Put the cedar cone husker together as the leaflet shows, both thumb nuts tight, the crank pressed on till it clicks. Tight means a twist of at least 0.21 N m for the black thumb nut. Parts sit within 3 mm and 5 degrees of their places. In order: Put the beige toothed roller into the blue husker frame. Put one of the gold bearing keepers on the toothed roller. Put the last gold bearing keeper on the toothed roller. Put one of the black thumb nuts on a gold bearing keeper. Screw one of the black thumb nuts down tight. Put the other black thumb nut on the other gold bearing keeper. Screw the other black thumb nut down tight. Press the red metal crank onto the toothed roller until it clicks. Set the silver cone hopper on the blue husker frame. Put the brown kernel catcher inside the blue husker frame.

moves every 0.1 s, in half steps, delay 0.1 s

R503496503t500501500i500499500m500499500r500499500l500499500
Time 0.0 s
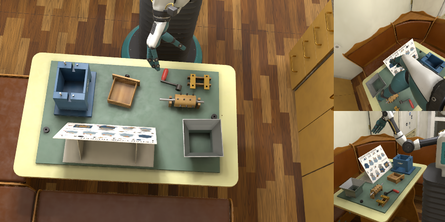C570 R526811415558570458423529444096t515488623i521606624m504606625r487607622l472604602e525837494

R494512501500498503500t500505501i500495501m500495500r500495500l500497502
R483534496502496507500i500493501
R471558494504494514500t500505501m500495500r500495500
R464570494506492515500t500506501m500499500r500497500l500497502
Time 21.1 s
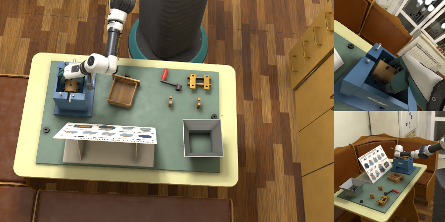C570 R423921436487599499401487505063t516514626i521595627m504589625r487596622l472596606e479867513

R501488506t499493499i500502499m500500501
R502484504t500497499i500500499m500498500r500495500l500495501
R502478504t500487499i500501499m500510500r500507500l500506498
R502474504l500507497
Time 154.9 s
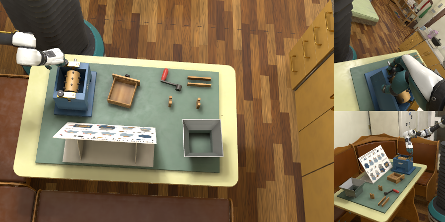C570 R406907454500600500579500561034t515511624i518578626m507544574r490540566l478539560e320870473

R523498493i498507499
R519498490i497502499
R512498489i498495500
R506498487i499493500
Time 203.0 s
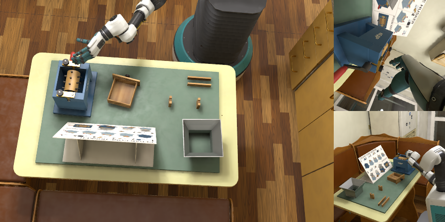C570 R429901466406535503497499400096t515488623i521602625m504606625r487603623l472597606e516910550

Rt500502501i501500500m500498500r500499499l501500500
R520498491495498496500t500511501i500491500m500488500r500489500l501490504
R544502474492494491500t500511501i500491500m500488500r500488500
R570504459489492486500t500512501i500492499m500488500r500488500l500492503
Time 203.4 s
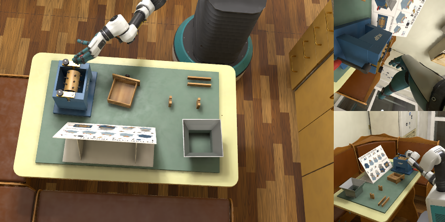C570 R431901465407536501498498400088t515493624i521595627m504598625r487598622l473595607e517910550

R583504452487490484500i500492499m500488500r500488500l500487502
R593506446485490480500i500490500m500488500r500488500l500484501
R595508446485488480500t500503498i500489500m500488500r500488500l500487500
R598506449484488479500t500507499i500488500m500488500r500488500l500495500
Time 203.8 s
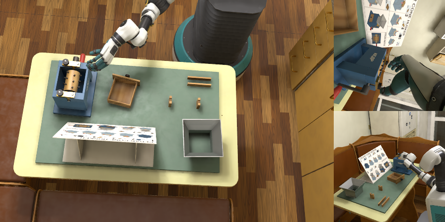C570 R451904453413548490505487401062t515504625i521582626m504581625r487581622l473576609e523916545

R601506448484488479500t500510500i500488500m500488500r500489500l500495500
R603506449484488479500t500511500i500495500m500495500r500495500
R606506449484486479500t500512500i500495500m500496500r500496500
R606506452485486477500t500511500r500498500
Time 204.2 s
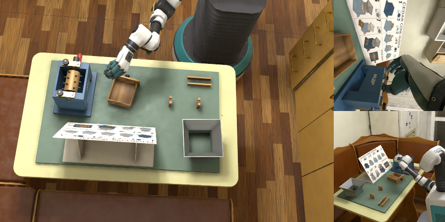C570 R471906442422558476510475404039t515517625i521571626m504571625r487571622l473572609e531921540

R606506452485486477500t501507499i500493499m500496499
R605504454485488477500t500501500i500499500m500499500
R608504456485488477500t500501500
R606504458485488477500
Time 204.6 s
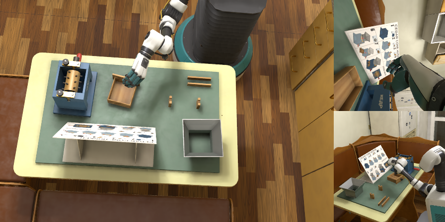C570 R490908432433566465513464407029t515523624i521567625m504568625r487569622l473571609e538925536

R607504460485486477500
R607504460485486477500t500501500
R608502462485486477500
R608502462486488476500
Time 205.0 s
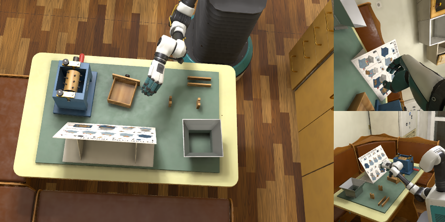C570 R512910423448571453515453413029t515524624i521568626m504569625r487569622l473571609e550929531

R609504465486488476500
R611504464486486476500
R610506466486486476500
R610504466486486476500
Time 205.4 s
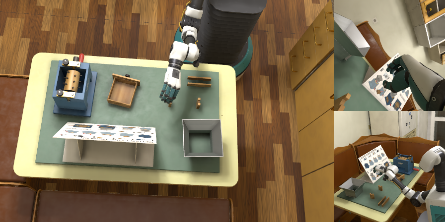C570 R535911415465573442514443419029t515525624i521568626m504569625r487569622l473571609e564931528

R609506467487488474500
R609506467486486473500
R605510469486486473500
R594512473486488473500
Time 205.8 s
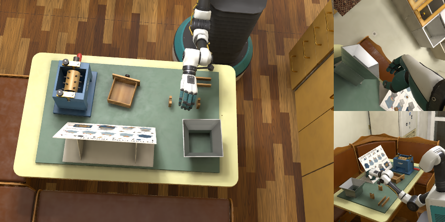C570 R560914407486572432509432427029t515525624i521568626m504569625r487569622l473571609e580933526

R586510477486490473500
R562518478488492477500
R535530476493494487500
R514528483498496493500
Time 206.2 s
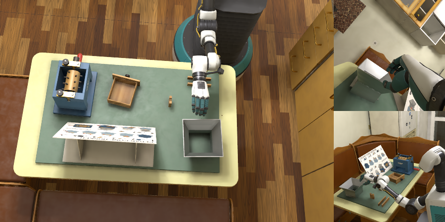C570 R573917402500567426502426433029t515525624i521568626m504569625r487569622l473571609e586933526

R503512493
R502498501
hold
hold
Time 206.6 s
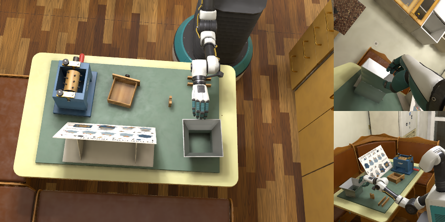C570 R574920401502567426502426433029t515525624i521568626m504569625r487569622l473571609e586933526

hold
hold
hold
hold
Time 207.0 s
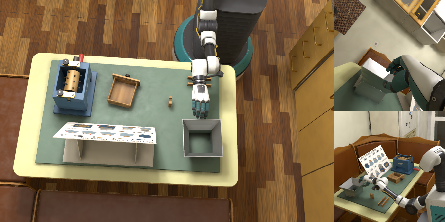C570 R574920401502567426502426433029t515525624i521568626m504569625r487569622l473571609e586933526

R500496500
hold
hold
hold
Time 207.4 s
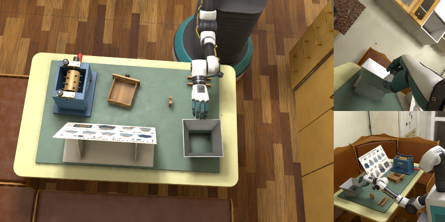C570 R573920400502567426502426433029t515525624i521568626m504569625r487569622l473571609e586932526

hold
R501512493500502500500
R501528486
R502538481
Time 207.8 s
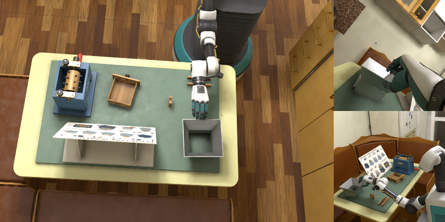C570 R573923399502567426501426433029t515525624i521568626m504569625r487569622l473571609e586932525

R502532481
R501528483
R503526484
R503526487
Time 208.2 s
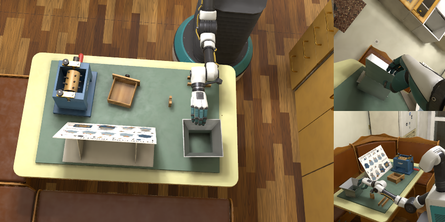C570 R573929395502567426501426433029t515525624i521568626m504569625r487569622l473571609e586931524

R503520490
R501510496
hold
hold
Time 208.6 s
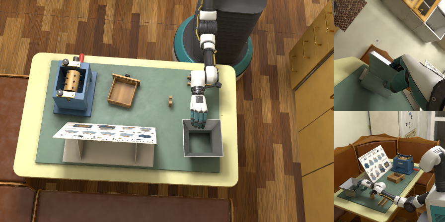C570 R573934393502567426501426433029t515525624i521568626m504569625r487569622l473571609e585930523

hold
hold
hold
hold
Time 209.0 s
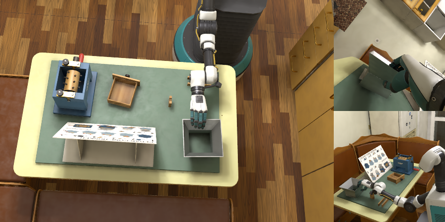C570 R573934393502567426501426433029t515525624i521568626m504569625r487569622l473571609e585930523

Rt500505500i500494500m500495500r500495500l500495500
hold
Rt500505500i500494500m500495500r500495500l500495500
Rt500504500i500494500m500495500r500495500l500495500
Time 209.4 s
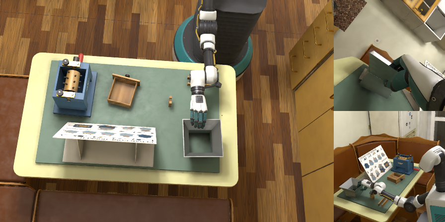C570 R573934393502567426501426433020t515529624i521563626m504564625r487565622l472567609e585930523

Rt500504500i500494500m500495500r500495500l500495500
Rt500504500i500494500m500495500r500494500l500495500
R502496501t500504500i500493500m500495500r500494500l500495500
Rt500505500i500493500m500495500r500494500l500495500
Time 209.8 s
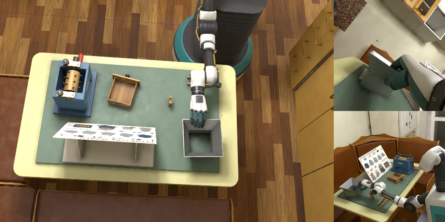C570 R573934393502567426501426433008t515534624i521556626m504558625r487558622l472561609e585930523

Rt499505500m500495500r500494500l500495500
Rt499505500i500497499m500495500l500495500
R503496503t502517493i499488495m500496497r500493500l500492500
R502490501t505536481i498479490m500493495
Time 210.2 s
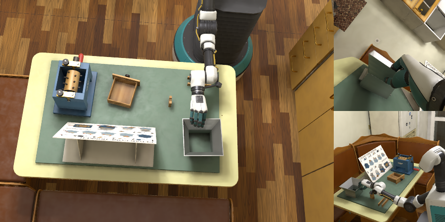C570 R573933393502568426501426432000t515535625i521551626m504551625r487551622l471554610e585929523

R502482501497500500500t508549466i497473485m501490493r502492496l502497499
R502472501i497476486m501492495r502491495l503496498
R503466503t507547468i497473484m500490495l502497499
R503466503t507546469i496471484r501495497l500499500
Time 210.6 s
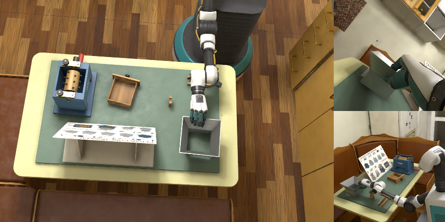C570 R573931393502567426501426433000t516539623i521551626m505550623r487547621l473549609e585929522

R502472504l500499500
Rm503492495r501496498
R500490503
R502494501497500500500
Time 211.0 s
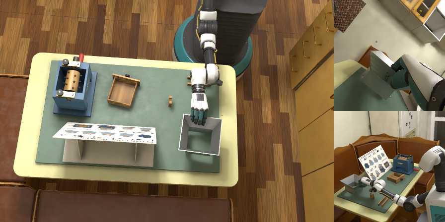C570 R573927393502567426501426433000t517539624i521550626m505549623r487546621l473548609e586929522

hold
hold
R484476513496500502500
R463456524
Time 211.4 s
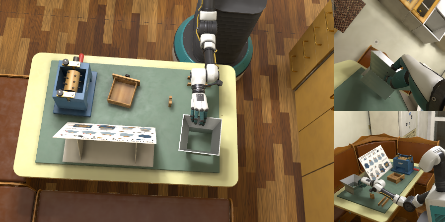C570 R573927393502567426501426433000t517538624i522550626m507549623r487546621l473548609e586929522

R444438531493500502500
R437434536493498502500
R433430541495498503500
R431428544495496503500
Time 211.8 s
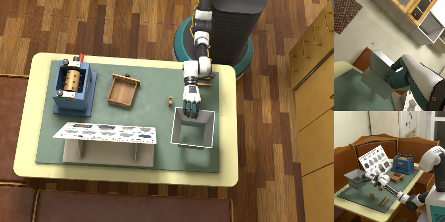C570 R562916399501565424502424435000t517538624i522550626m507549623r487546621l473548609e578931524

R429426546493496505500
R427426546495496506500
R425428542
R420432538499498504500
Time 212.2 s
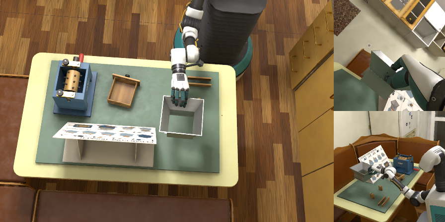C570 R547903408501563422506423437000t517538624i522550626m507549623r487546621l473548609e564931527

R418438534499498504500
R420444533499500504500
R426450528499500504500
R437458524499500504500
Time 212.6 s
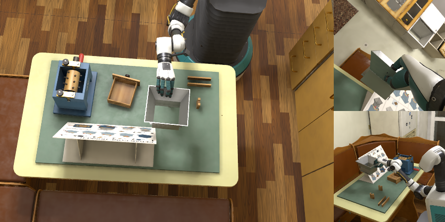C570 R530892414500564423509423437000t517538624i522550626m507549623r487546621l473548609e547925529

R461470517t505546469m498491495r502495498
R485486509499502502500
hold
Rm502493496
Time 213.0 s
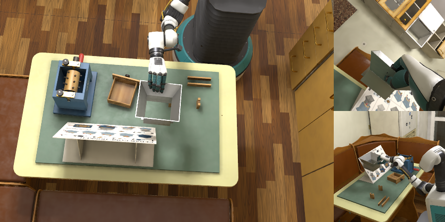C570 R523888416499564423510424436000t517538624i521550626m502548623r488546621l473548609e539921531

hold
B499498500
B498493500
R502494504 B495485500
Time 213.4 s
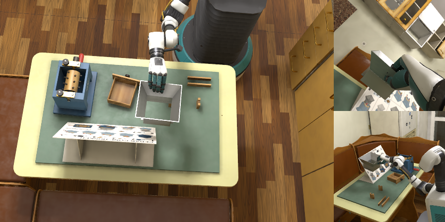C570 R523888416498564423510424436000t517538624i521550626m503548623r488546621l473548609e540921531

B493477500
B490469501
B488463501
B487458501
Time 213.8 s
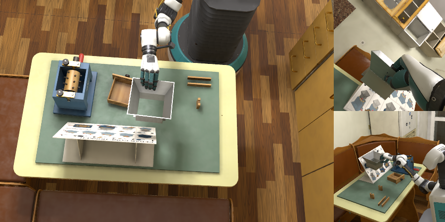C570 R513888420498564423510424436000t517538624i521550626m503548623r488546621l473548609e531921535

B486454500
B485451501
Rt504546469m501492495 B484451501
B484451501
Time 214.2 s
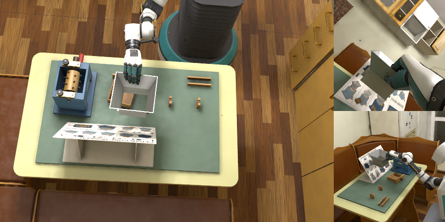C570 R494888426499564423510424436000t517538624i521550626m503548623r488546621l473548609e513921541

B485453500
B486456500
B488462500
B490468501
